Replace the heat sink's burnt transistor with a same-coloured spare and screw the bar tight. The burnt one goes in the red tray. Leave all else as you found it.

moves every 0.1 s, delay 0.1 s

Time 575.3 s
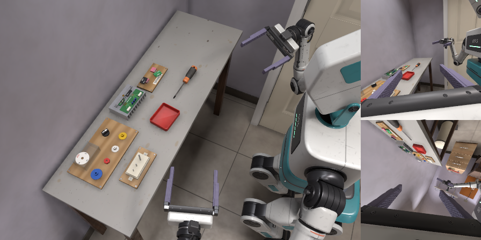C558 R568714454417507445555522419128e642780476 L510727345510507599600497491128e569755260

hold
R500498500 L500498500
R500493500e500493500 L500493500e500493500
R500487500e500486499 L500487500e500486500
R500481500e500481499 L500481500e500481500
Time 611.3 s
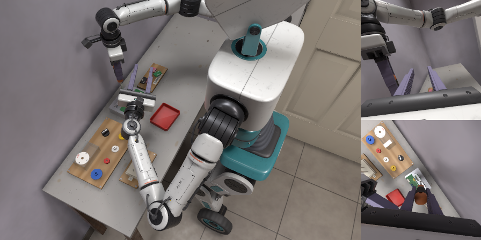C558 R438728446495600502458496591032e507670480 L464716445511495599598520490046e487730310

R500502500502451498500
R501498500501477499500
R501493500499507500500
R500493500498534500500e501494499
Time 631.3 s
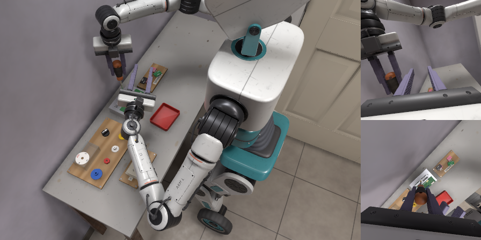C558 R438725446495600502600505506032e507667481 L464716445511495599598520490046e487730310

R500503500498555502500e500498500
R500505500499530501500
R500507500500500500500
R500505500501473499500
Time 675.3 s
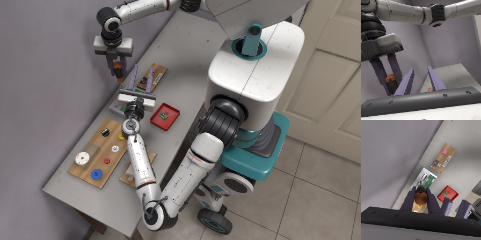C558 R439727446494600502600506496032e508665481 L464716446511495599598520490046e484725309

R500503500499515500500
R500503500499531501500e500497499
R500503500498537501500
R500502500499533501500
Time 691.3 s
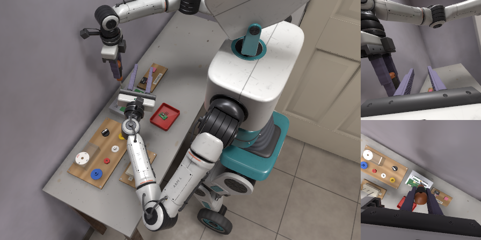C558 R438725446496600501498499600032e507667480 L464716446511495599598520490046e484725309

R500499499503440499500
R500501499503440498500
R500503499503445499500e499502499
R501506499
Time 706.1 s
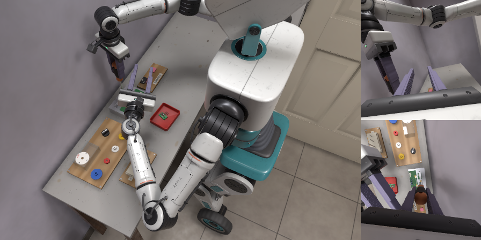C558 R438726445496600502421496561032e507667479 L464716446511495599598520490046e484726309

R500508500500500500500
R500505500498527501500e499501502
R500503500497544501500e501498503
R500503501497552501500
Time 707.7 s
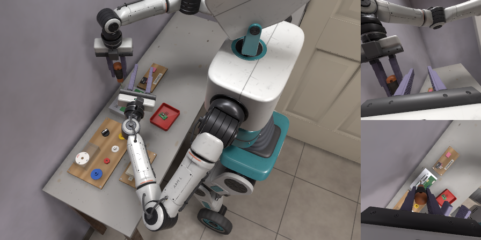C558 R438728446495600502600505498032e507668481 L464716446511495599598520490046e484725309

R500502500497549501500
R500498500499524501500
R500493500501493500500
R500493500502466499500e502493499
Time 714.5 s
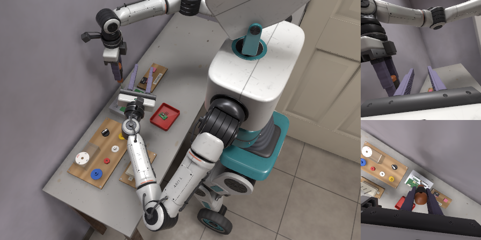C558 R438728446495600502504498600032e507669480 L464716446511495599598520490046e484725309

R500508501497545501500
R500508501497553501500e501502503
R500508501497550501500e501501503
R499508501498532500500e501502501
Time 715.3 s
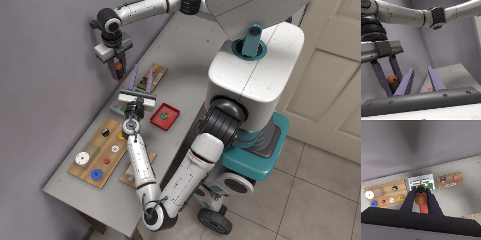C558 R438728446494600502573503568032e507668481 L465716446511495599598520490046e484726309

R500509500498546501500
R500509500498535501500
R499508501498515500500
hold
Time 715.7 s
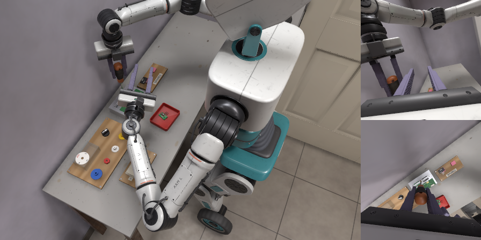C558 R439728446494600503595505532032e507669482 L465716445511495599598520490046e484726309

hold
R500509500499526500500e500500500
R500509500498547501500
R500509500498536501500
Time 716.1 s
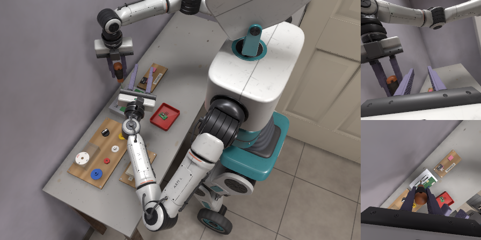C558 R439728446494600503599506509032e507668481 L465716446511495599598520490046e484726309

hold
R499509501499505499500
hold
hold
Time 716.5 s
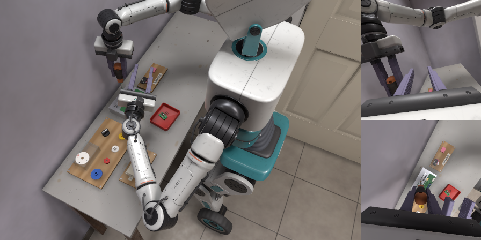C558 R439728446494600503599506489032e507668481 L464716445511495599598520490046e484726309

R500509501499517500500
R500509501498529501500
R499509501498523500500
hold
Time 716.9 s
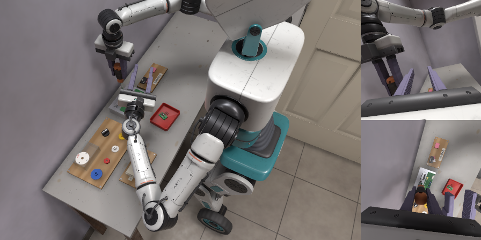C558 R439728446494600503593507465032e507668482 L465716446511495599598520490046e484726309

R499508501500505500500
hold
hold
R499508501499513500500
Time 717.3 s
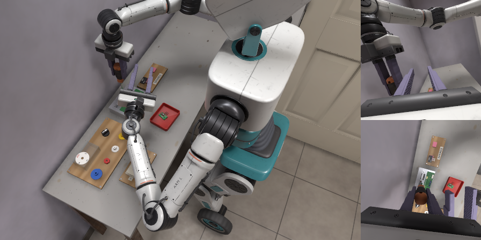C558 R439728446494600503593507464032e507668482 L464716445511495599598520490046e484726309

R499508501499521500500
R500508501499516500500
hold
hold
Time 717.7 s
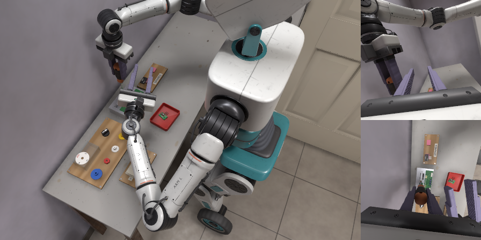C558 R439728446494600503586507449032e507668482 L464716446511495599598520490046e484726309

hold
R499504501500498499500
R499498501501493499500
R500492500501494500500
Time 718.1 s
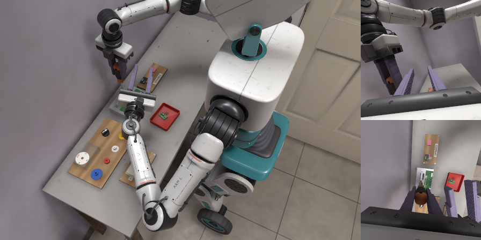C558 R439728446495600502588506453032e507668481 L464716446511495599598520490046e484726309

R501485501500498500500
R505481502497498501500e505487511
R509481504494495502500e509490524
R517486509490492504500
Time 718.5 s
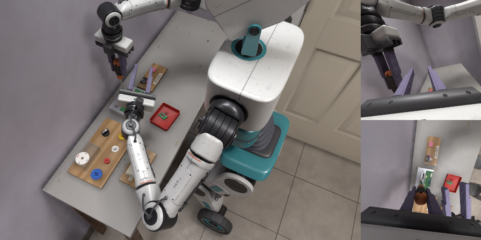C558 R441721447493600499590506458032e509664486 L464716445511495599598520490046e484725309

R525492512486488506500
R532497515482485508500
R535500516481484509500
R535501516481485510500
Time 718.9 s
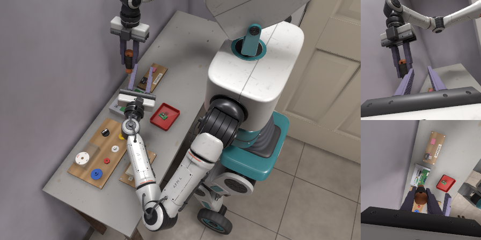C558 R451719452484596476596509473032e519669507 L464716446511495599598520490046e484726309

R532500514483486510500
R525500511487489509500 L499503504
R518500508491493506500 L499507510
R509501504495496503500 L499511517
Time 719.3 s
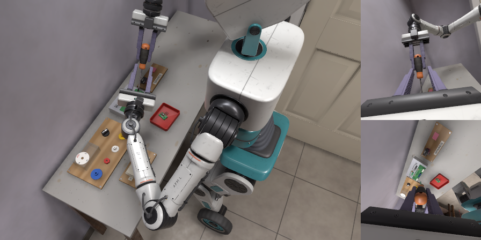C558 R464719457477585453597519487032e539682526 L464717447511495599598520490046e484726309

L499513521
L500512519
L500509514500500500460
L500505507500500500460
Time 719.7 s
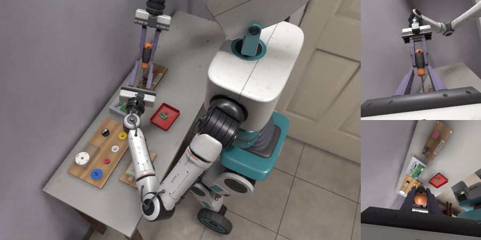C558 R465719458477583450597520489032e542684528 L464722455511495599598520490046e482731317

L500501502500500500460
hold
L500500500500500500472
hold
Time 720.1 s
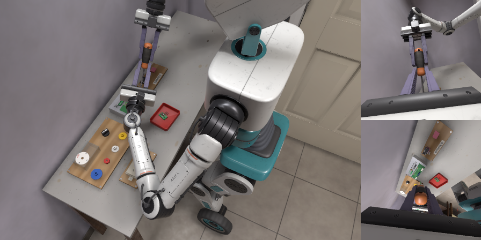C558 R465719458477583450597520489032e542684528 L464723456511495599598520490026e482732319

hold
hold
R500500500500500500524
hold
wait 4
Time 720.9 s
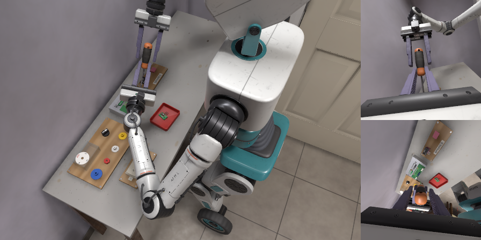C558 R465719458477583450597520489056e542684528 L464723456511495599598520490026e482732319

R501497502
R503491506
R505482511e506489504
R507475515e508487505
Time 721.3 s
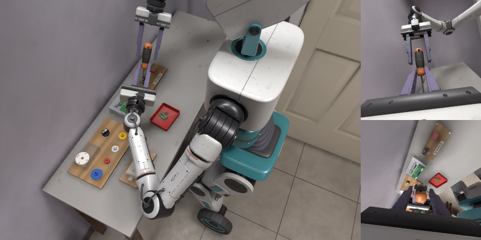C558 R466715461477583450597520489056e544682529 L464723456511495599598520490026e482732319

R508471517e508487505
R508470519e508486504
R507473516 L503502502498501500500
R506479512 L509507505494502501500
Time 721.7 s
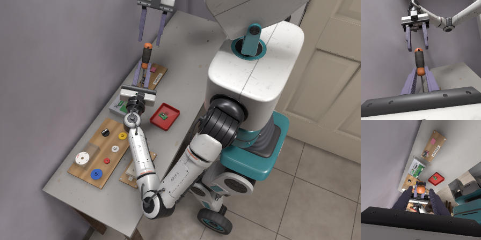C558 R469703467477583450597520489056e547677531 L464723456511495599598519490026e482732319

R504488507 L517515510489504502500
R501495503 L524520513484505502500e462464506
L527523514482505502500e458458513
L527523513482506502500e463462520
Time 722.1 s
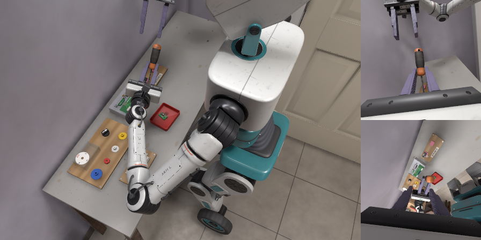C558 R470699470477583450597520489056e548675531 L474731462518517597596519479026e467717321

L526522513482506502500e474477526
L529524514480506502500e483494533
L532527516478506502500e487503542
L533529517477506503500e488503551
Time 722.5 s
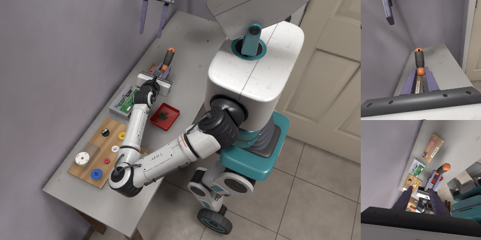C558 R470699470477583450597520489056e548675531 L485740467525541588593515467026e460712331

L533529516477507503500e489499557
L532527514478507503500e493495559
L530524513479506503500e497493558
L525519511483505502500e501493549
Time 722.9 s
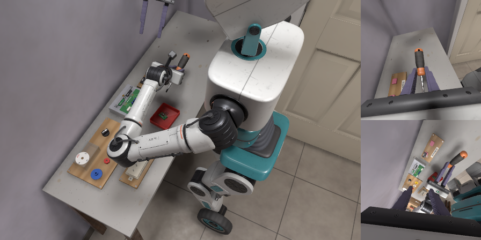C558 R470699470477583450597520489056e548675531 L499752474530569566589506454026e455712355

L518514507488504501500
R500500500 L511508503493502501500
L504503501
hold
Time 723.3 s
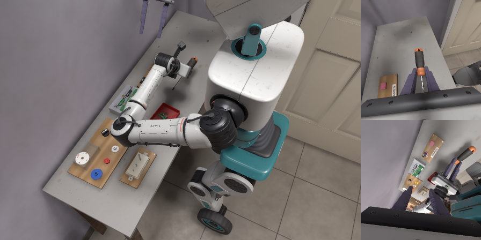C558 R470699470477583450597520489056e548675531 L506758477531579553586500450026e456709371

hold
L500506500
L500514501
L500522500
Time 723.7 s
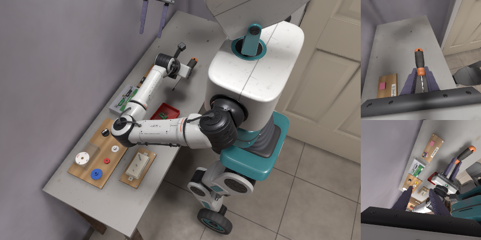C558 R470699470477583450597520489056e548675531 L505761477531579553586500450026e457711371

L500526500
L500524500
L500518500
L500512500
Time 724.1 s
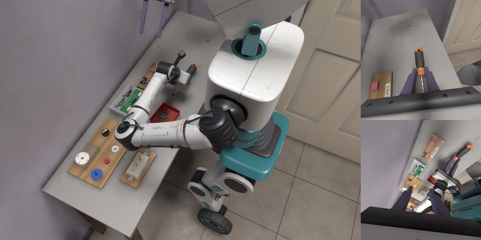C558 R470699470477583450597520489056e548675531 L505770477531579553586500450026e459715370

L500507500500500500520
L500504500
hold
hold
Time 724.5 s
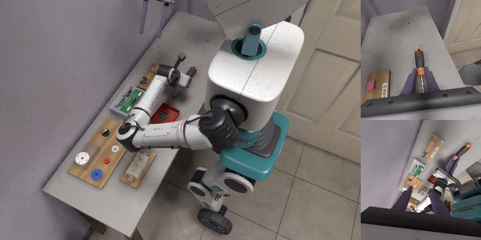C558 R470699470477583450597520489056e548675531 L505773477531579553586500450026e459717370

hold
hold
hold
hold
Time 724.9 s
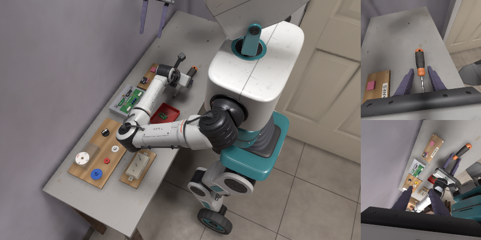C558 R470699470477583450597520489056e548675531 L506773477531579553586500450046e459717370

L500493500
L500485500500500500530
L499476499
L499468498
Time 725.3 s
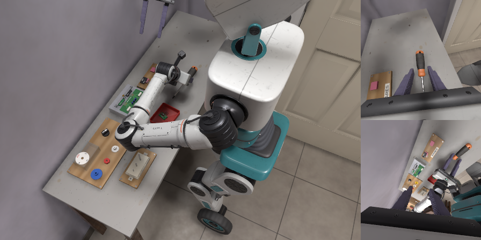C558 R470699470477583450597520489056e548675531 L505769477531579553586500450046e459715370

L498461497
L498456496
L497454495
L497456494
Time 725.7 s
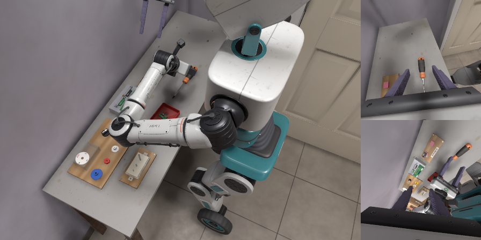C558 R470699470477583450597520489056e548675531 L505751475531579553586500450076e455708371

L498464495
L499475497
L499487499
hold
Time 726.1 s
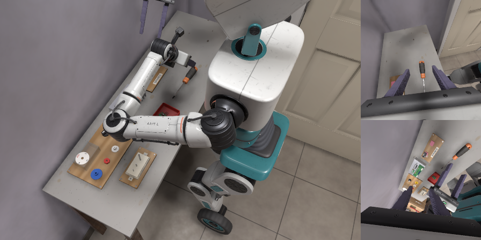C558 R470699470477583450597520489056e548675531 L504737474531579553586500450076e452700371

hold
L500500500
hold
hold
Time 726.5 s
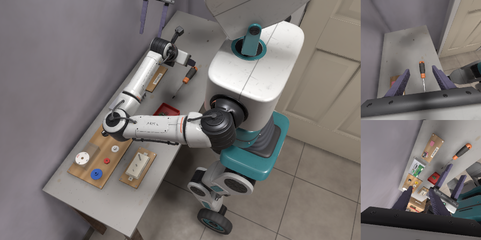C558 R470699470477583450597520489056e548675531 L504737473531579553586500450076e452700371

hold
hold
hold
hold
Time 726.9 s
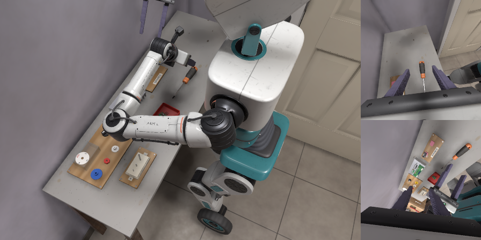C558 R470699470477583450597520489056e548675531 L504737473531579553586500450076e452700371

done
